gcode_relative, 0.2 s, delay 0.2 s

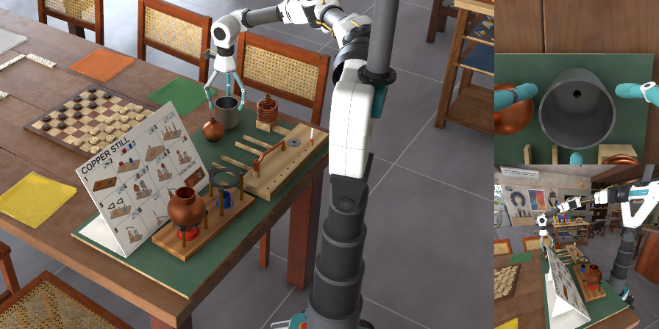R 529 -589 106, 0 0 -100, -74 -68 0, 100, tips 0 -56 199, 48 28 199, -49 28 200. Base. Camera -121 1396 1496, 22 -75 -63, -96 -28 0

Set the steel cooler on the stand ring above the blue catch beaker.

G91 G1 X0.1 Y0.2 Z-1.2 A0.0 B0.0 C0.0 S86.5
M100 (thumb) 0.0 2.9 0.0
M100 (index) -2.8 -0.6 0.0
M100 (middle) 1.7 -0.9 0.0
